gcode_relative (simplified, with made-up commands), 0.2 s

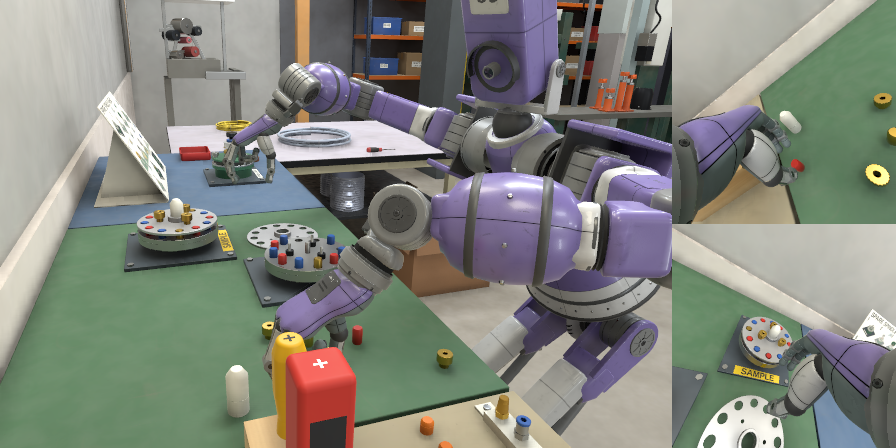R 556 -278 152, 0 0 -100, 96 -29 0, 57, tips 15 11 125, 24 83 126, 6 83 126, -10 40 66. L 575 303 58, 0 1 -100, -100 0 0, 32, tips 15 -23 125, 24 -71 126, 6 -70 126, -10 -41 66. Base. Camera 702 799 436, -28 -90 -34, -96 29 2

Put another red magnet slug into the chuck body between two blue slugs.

T1 G91 G1 X0.0 Y0.0 Z0.0 A0.0 B0.0 C0.0 S57.4
T2 G91 G1 X-0.9 Y0.4 Z-8.3 A0.0 B0.0 C0.0 S27.6
T2 M100 (thumb) 0.4 -4.7 0.0
T2 M100 (index) 0.2 4.7 0.0
T2 M100 (middle) 0.0 3.9 0.0
